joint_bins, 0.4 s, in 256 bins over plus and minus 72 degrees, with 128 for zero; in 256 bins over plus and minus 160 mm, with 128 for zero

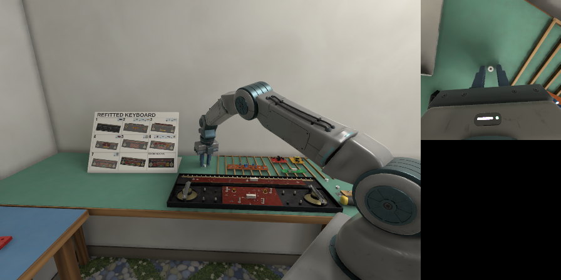R joints 4 65 -15 55 17 52 -5, 768 -140 20, 17 -4 -98, -24 -97 0, 25. Torso joints 494. Base. Camera 45 465 445, 71 -63 -30, -66 -75 1

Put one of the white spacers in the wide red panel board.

128 128 128 128 128 127 128 58 128 128 128 128
